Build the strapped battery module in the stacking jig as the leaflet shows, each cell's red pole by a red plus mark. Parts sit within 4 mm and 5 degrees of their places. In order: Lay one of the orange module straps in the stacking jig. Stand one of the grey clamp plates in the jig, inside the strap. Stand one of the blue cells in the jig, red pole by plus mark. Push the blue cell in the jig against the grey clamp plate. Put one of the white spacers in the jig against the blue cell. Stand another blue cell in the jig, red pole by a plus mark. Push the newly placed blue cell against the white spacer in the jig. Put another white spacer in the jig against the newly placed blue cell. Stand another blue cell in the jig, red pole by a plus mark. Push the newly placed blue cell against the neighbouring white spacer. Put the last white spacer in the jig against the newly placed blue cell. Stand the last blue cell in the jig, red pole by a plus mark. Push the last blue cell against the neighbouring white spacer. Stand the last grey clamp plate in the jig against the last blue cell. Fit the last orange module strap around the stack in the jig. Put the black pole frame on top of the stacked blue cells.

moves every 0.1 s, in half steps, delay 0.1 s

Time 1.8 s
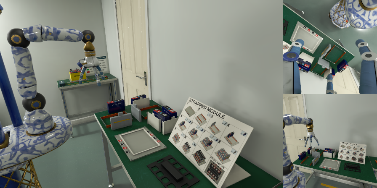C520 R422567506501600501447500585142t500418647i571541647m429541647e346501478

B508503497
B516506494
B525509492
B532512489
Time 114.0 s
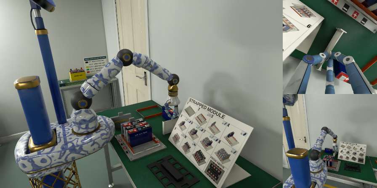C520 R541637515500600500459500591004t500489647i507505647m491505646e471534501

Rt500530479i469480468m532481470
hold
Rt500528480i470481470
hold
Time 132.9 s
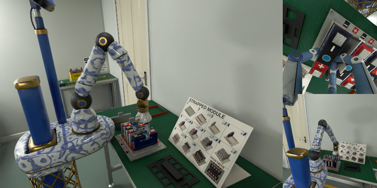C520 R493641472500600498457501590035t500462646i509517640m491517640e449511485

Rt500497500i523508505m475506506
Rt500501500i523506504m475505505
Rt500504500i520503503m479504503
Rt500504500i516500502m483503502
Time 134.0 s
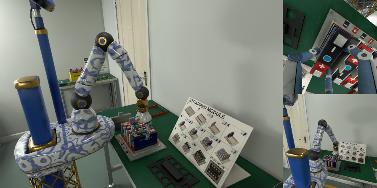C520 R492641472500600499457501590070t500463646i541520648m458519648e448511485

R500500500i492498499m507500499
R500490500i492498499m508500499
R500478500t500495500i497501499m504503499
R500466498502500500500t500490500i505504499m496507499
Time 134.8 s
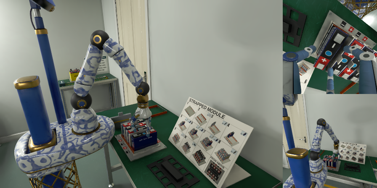C520 R492634472497600504457495590090t500447646i545526647m455528646e444509482

R505510493548500521500t500487500
R506512489553500524500i506503500
R508514487553500524500m498501500
R508518485550500522500
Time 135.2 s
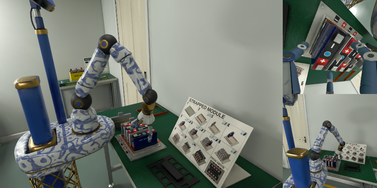C520 R493636471481590539461457581125t500429647i561535647m439535646e461518469

R506518485546500521500e571574438
R503516491537500516500
R498512500526502512500
R492506513515502506500e507518468
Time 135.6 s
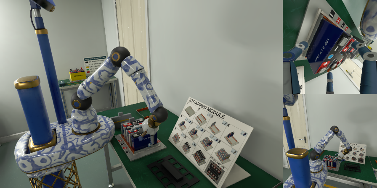C520 R494639469470573561468432566126t500429647i561536647m439536646e470529460

R487502522e493498483
R486500527
R487500531
R487498531
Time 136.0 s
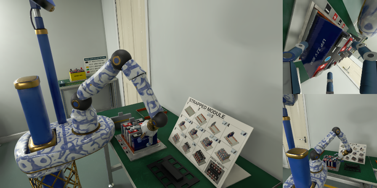C520 R491640474469568566470427561126t500429647i561536647m439536646e470530457

R486498529t500501500
R484500529t500504501
R486500529t500506502
R489500520t500508502
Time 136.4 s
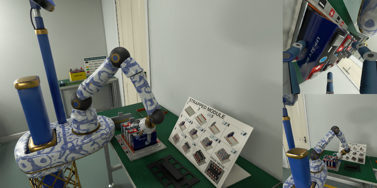C520 R489639478469569566470428562130t500424645i561536647m439536646e469528459

Rt500510503
Rt500511503
Rt500512503
R497502505t500508502i499499500m502498500
R501502496t500505502i494496500m507496501
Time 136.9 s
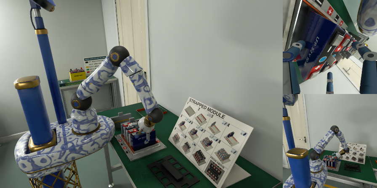C520 R488639480469569565469428562130t500423645i561536647m439536646e468527460

R508498487t500504501i490494500m511494500
R507482483i490494500m511494500
R506460487i490494500m510494500
R503430493i490494500m510494500
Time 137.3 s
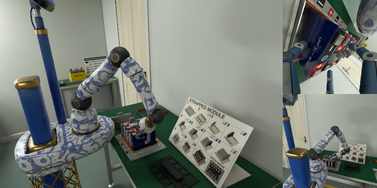C520 R489638478469569566470427561113t500427646i553530647m449530647e468527458

R500410500i490494500m510494500
R488408514494500499500i490494500m510494500
R477422530487500496500i490494500m510494500
R461448557478500491500i489494500m510494500
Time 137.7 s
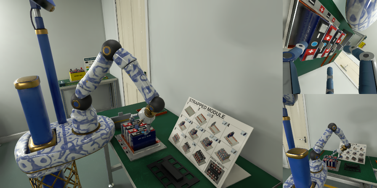C520 R489621478469570565469428563095t500427646i541523647m460523647e458518462

R448474577471500486500i489494500m511494500
R441490589465500485500t500504501i496498500m504498500
R437496589465500485500t500521500i492495497m508495497
R437500589465502483500t500511500i498499500m502499500
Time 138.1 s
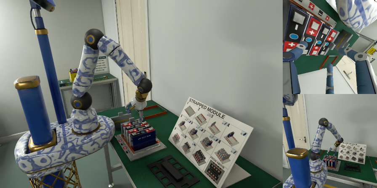C520 R479615492476584550464445576077t500428647i530517647m471517647e437505472

R440504591465502483500t500511499i496498500m503498500
R442512592467502485500t500509500
R444520592469502487500t500514500
R446524592471502486500t500512500
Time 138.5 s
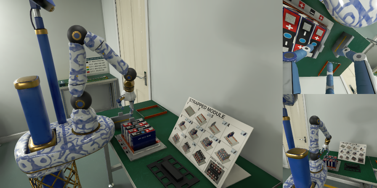C520 R467616511487595527460470587060t500446647i526515646m475514646e417501477

R448528592473502486500t500512500
R452534589476502488500t500512500
R457536582478502489500t500512500
R469530562487502492500t500505499i493496498m507496498
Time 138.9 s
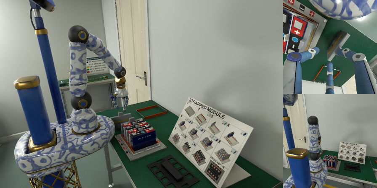C520 R455623532498600505459495591046t500464647i525514646m475514646e422502486

R482520537493502495500t500515494i479488490m521488490
R492510515t500504500i501501501m499501501
Rt500507499i497498499m503498499
Rt500496503i512507505m488507505
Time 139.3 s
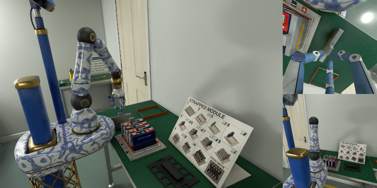C520 R451627539501600499460501592026t500474645i516509644m484509643e425504491

hold
hold
hold
hold
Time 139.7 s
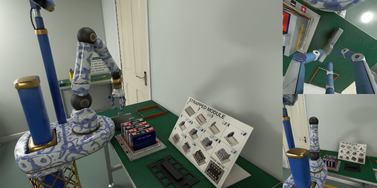C520 R451627539501600500460501592041t500472647i524514647m476514647e425504491

R502502500
hold
hold
hold
R496516501
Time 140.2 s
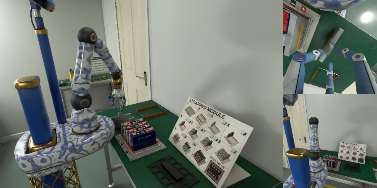C520 R451627539501600500460500592041t500472647i525514647m475514647e425504491

R494534501500502502500
R496544501
R498542500
R498526498
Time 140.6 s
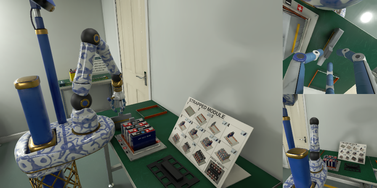C520 R450634539500600500461500592041t500472647i525514647m475514647e431506496

hold
R500500500
R500500500t500503500i497498500m502499500
Rt500505500i496497500m504498500
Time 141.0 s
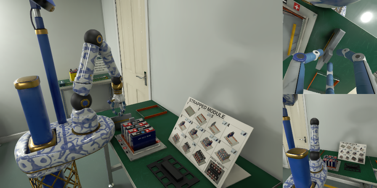C520 R450637539500600500461500592041t500472647i525514647m475514647e432507497

Rt500505500i495497500m504498500
Rt500505500i495497500m504498500
Rt500505500i495497500m504497500
Rt500505500i495497500m504497500
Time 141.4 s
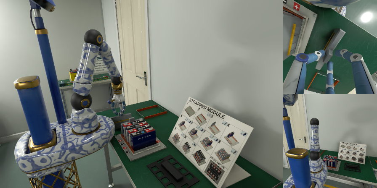C520 R450637539500600500461500592029t500478647i519511647m480512647e432507497

Rt500505500i495497500m504497500
Rt500505500i495497500m505498500
Rt500503500i495497500m505498500
Rt500500499i500500499m505497500
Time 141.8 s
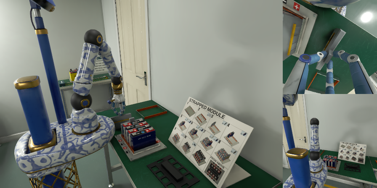C520 R450637539500600500461500592019t500483647i515509647m484509647e432507497

Rt500499499m505497499
Ri501500499m505496499
Rm505497500
Rm505497500
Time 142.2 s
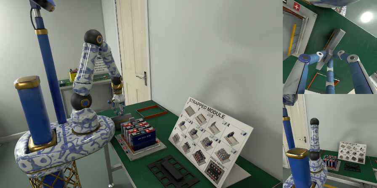C520 R450637539500600500461500592016t500481647i514508646m489507647e432507497

Rm505496499
Rt500511495i488493493m513491491
Rt500522488i475486483m524485480
Rt500530481i469482474m530480470
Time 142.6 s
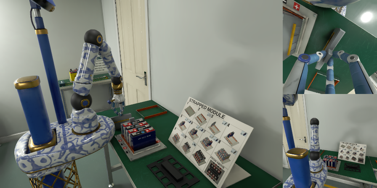C520 R450637539500600500461500592008t500482646i509506644m496505645e432507497

Rt500529482i474484477m526481473
hold
Rm526480474
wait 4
R502496500m525479474
hold
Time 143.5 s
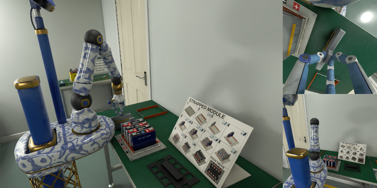C520 R450637539500600500461500592005t500483646i506505643m496505645e432507497

R500496500
hold
hold
R500480500t501528482m524478474
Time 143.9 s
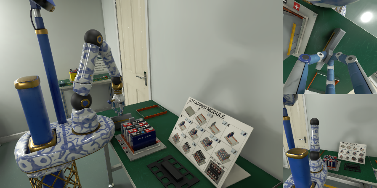C520 R450637539500600500461500592005t500483646i506505643m496505645e432507497

R502458500
R509428492
R522404484
R536396474
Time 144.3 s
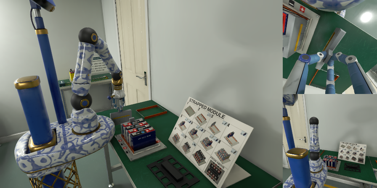C520 R453623538500600500461500592005t500483646i506505643m496505645e423503488

R549400466t501528482m523477475
R562408458500498500500t501528482m528481472
R569416452
R576432445
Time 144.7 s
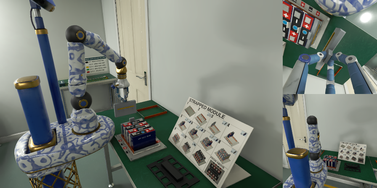C520 R464604529500600501460499592005t500483645i506505643m496505645e413501480

R583448438t501528483
R583464426498498498500t501528483
R575476415t501528483
R566484406t501527483
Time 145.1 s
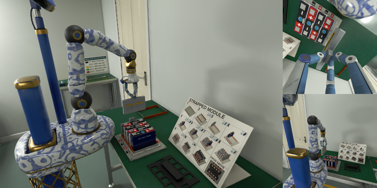C520 R481596514500600501459500591005t500483646i506505643m496505645e415501478

R559486401498498498500t501527483
R548488395t501527483
R537492391t501527483
R525502389t501527483
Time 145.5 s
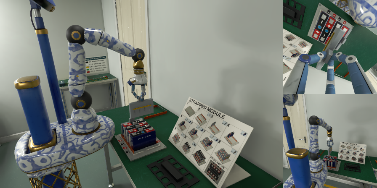C520 R491594496500600500458500591005t500483645i506505643m497505645e417501477

R516516388498498500500t501527483
R510538397t501527483
R508560410t501527483
R506576434498500498500t501527483
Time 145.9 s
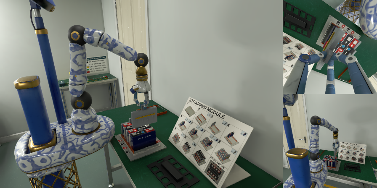C520 R494602471500600500457500590005t500483645i506505643m496505645e422502475

R503584459t501527483
R501588482t501527483
R499584494t501527483
R498568500t501527483
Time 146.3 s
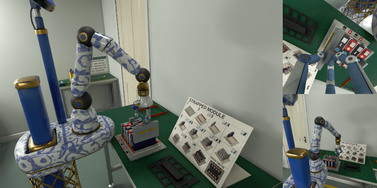C520 R495618465500600499457501590005t500483645i506505643m497505645e430503474

R498546502t501527483
R498522502t501528483
Rt501527483
Rt501527483
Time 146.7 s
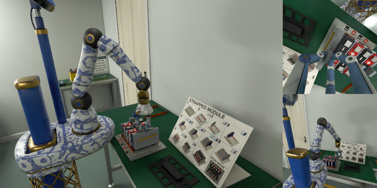C520 R495627465501600499457501590005t500483646i506505643m497505645e437506474

Rt501527483
R500498500t501527483
Rt501527483
Rt501527483
R500500500t501527483
Rt501527483
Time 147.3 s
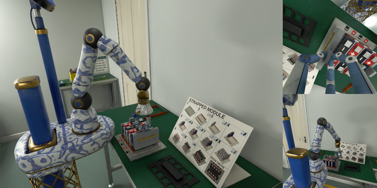C520 R495627465501600499457501590005t500483645i506505643m497505645e438506474

Rt501527483
Rt501527483
Rt501527483
R499498508501500504500t501527483
R502500522500502514500t501527483
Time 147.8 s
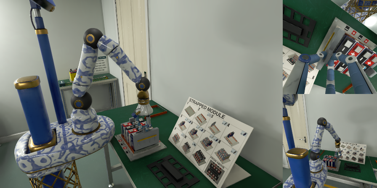C520 R495627465501600499457501590005t500483645i506505643m497505645e438506474

R504506526499502516500t501527483
R503514516500500510500t501527483
R503514506t501527483
R507506503t501527483
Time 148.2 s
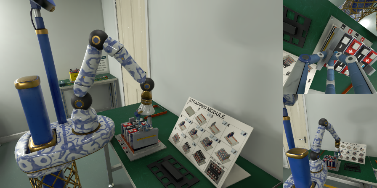C520 R495630469492600499458497591005t500483645i506505643m496505645e444508476

R507504503500500498500t501527483
R498508502501500496500t501527483
R490512500503500491500t501527483
R487512496502500489500t501527483
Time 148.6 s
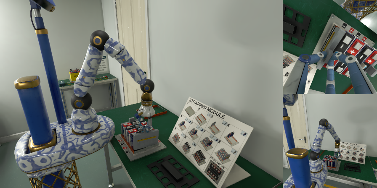C520 R495632470494600500458498591005t500483645i506505643m496505645e445509476

R487510496500500490500t501527483
R489508496501500492500t501527483
R493506497t501527483
R498506498t501527483
